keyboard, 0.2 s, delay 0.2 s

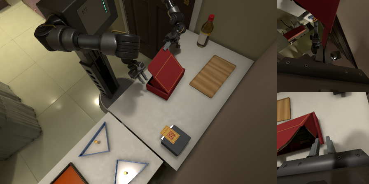R -48 871 528, 45 83 -32, -62 3 -79, 22. L 92 792 717, -57 -1 -82, 59 -70 -40, 3. Base. Camera 1005, -9 89 45, 99 10 0

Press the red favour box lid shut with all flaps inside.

R> d5 r13 s9 i6 e10 j5 z18 L> a4 f5 w2 k3 l4 x2
